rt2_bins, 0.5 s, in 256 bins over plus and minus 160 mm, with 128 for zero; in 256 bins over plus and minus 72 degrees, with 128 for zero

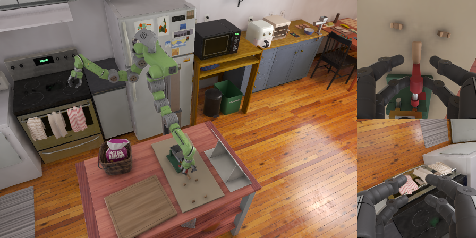R 677 -246 387, 43 -4 -90, 87 -24 43, 27, tips 18 -21 146, 18 21 147, -18 21 146, -18 -22 147. L 64 770 100, -1 -4 -100, 99 13 -2, 37, tips 18 27 147, 18 -27 147, -18 -15 144, -18 16 144. Base. Camera 570 1718 1666, -30 -66 -69, -91 40 1

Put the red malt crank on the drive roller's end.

0 128 128 128 128 128 128 201 128 128 128 128 128 128 128 128 128 128 128 128 128 122 126 133 127 127 179 128 128 128 128 128 128 128 128 128 128 128 128 128 128 128
